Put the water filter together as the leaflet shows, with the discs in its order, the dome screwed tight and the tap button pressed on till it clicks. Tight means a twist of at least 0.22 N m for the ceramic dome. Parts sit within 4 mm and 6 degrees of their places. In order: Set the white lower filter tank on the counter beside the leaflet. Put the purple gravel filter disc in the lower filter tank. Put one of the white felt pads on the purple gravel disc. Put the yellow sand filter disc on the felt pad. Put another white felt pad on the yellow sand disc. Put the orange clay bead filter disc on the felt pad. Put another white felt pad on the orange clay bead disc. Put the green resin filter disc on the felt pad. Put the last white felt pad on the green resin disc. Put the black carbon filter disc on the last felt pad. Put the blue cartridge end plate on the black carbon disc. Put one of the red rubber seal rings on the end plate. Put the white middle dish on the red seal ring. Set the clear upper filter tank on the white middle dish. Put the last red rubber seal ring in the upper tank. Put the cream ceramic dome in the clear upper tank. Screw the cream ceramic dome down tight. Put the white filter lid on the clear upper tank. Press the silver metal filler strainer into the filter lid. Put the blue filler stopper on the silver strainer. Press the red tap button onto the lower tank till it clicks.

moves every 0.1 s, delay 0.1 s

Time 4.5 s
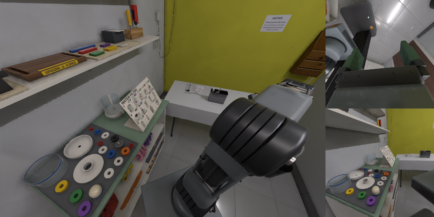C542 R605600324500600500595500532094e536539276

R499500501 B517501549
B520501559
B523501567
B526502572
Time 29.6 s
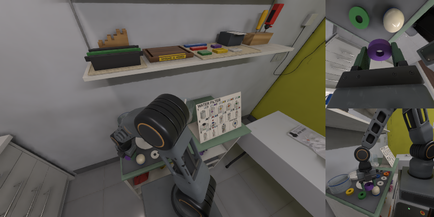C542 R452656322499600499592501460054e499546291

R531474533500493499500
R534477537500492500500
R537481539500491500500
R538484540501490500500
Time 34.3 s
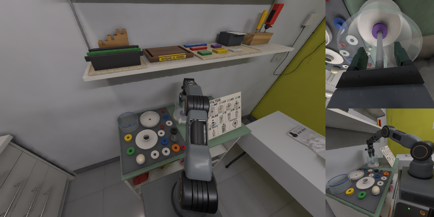C542 R546647421500600498595501531064e537579340

hold
hold
R500486500
R500472500
R500463500
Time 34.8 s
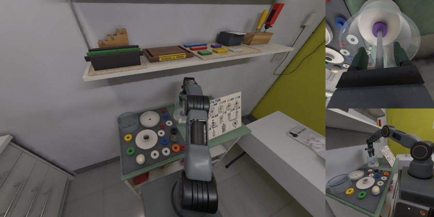C542 R546644421500600498595501531065e537579340

R500465499
R500471495
R499479489
R493489479
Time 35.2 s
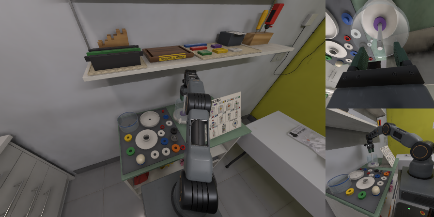C542 R546630420500600498595501531065e536575338

R485498469
R476508460
R472514456
R471518456500500500500
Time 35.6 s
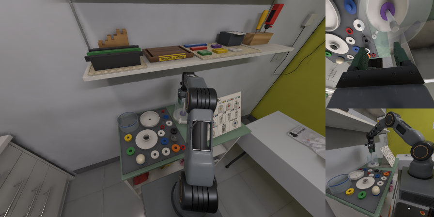C542 R539631406500600498595501531065e533562328

R470519456
R470521456
R470521456
R470522457
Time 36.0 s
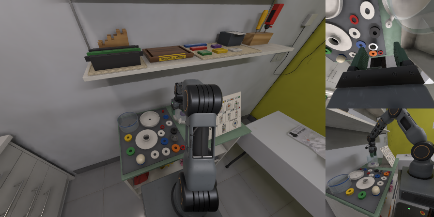C542 R526639388500600499595500531065e528551315

R470522457500500501500
R470522458
R470522457500500500500
R470522458
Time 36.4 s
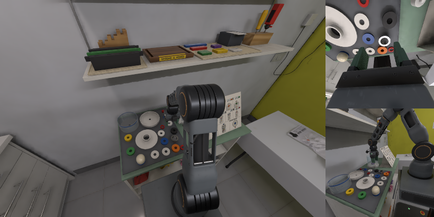C542 R513649370500600499595501531065e524546306

R470523458
R470523458
R470524458
R470525458
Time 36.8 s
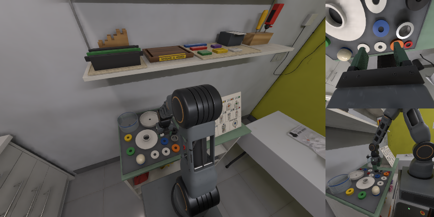C542 R501658353500600499595500531065e519545301

R471526459500500501500
R473527463
R477527469
R485525481
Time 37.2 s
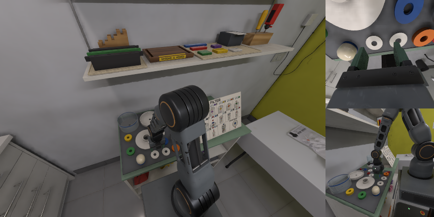C542 R489669336500600500595500531065e512546301

R494521491
R498512498
R500505500
hold
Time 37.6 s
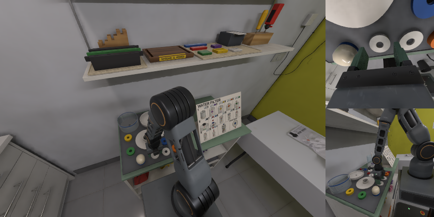C542 R486677333500600499595500531065e506549305

hold
hold
R500508500
R500516500
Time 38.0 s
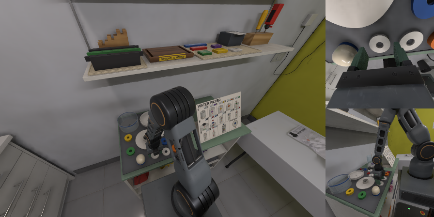C542 R487677333500600499595501531065e506549305

R500518501
R500514501
R501508500
hold
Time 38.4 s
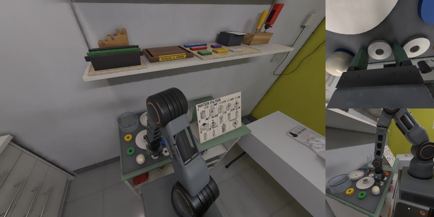C542 R487684333500600499595501531065e502554310

hold
hold
hold
R500500500500500500480
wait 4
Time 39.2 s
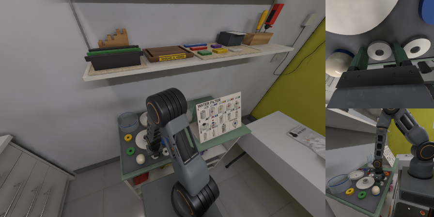C542 R487684333500600499595500531059e502554311

hold
hold
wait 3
R502491502
R505481506
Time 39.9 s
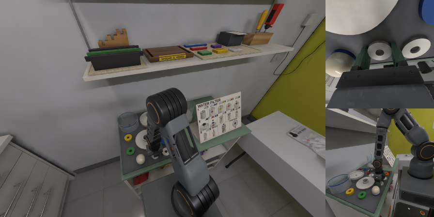C542 R487684333500600499595501531054e502554311

R512473516
R519470526
R525469534
R527468537
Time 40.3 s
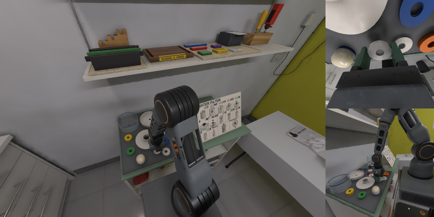C542 R491674339499600499595501531054e510549306

R528469539
R528470540
R529471540
R529472540
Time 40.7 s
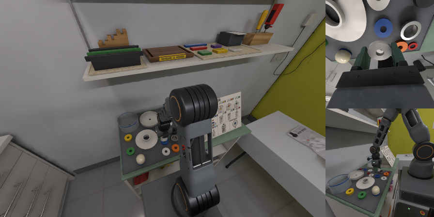C542 R503661355499600499595501531054e519546304

R529473541
R529473542
R529474542
R529474541
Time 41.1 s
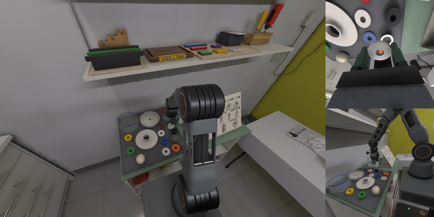C542 R515649371499600499595501531054e524546306

R529476541
R529476543
R529477543
R529478544
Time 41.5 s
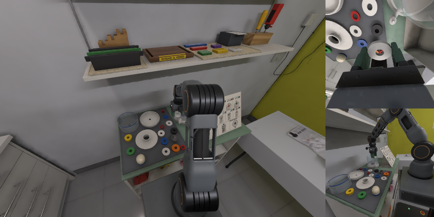C542 R527638389499600499595501531054e528551314

R528480545
R528483545
R526489545
R522494543
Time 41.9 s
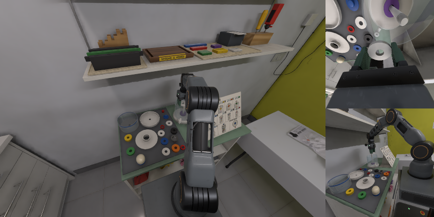C542 R539630407499600499595501531054e533560326

R514503532
R506509520
R501508509
hold
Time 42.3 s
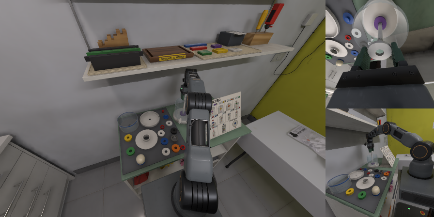C542 R546630420499600499595501531054e536574337

hold
hold
hold
R500504500
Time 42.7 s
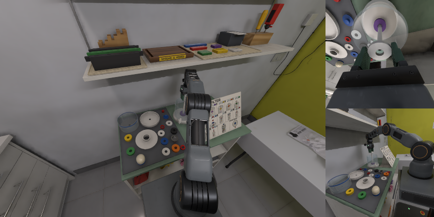C542 R546631421499600499595501531054e536575338

R500507500
R500512500
R500515500
R500522500
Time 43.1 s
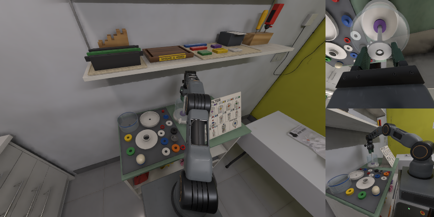C542 R546634421499600499595501531054e537576338

R500528500
R500528500
R500522499
R500512499
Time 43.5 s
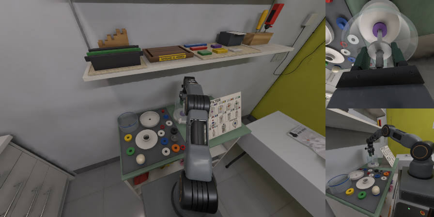C542 R546645421499600499595501531054e537578339

hold
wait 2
R500500501500500500514
R500500501500500500511
hold
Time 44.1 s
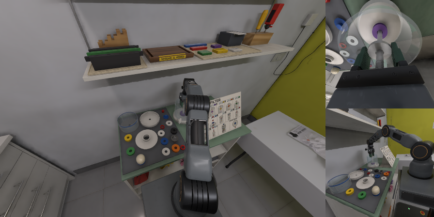C542 R546647421499600499595501531054e537579340

hold
hold
hold
hold
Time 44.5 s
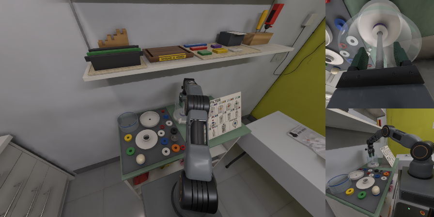C542 R546647421499600499595501531065e537579340

hold
R500486500500500500508
R500472500
R500463500
R499465499
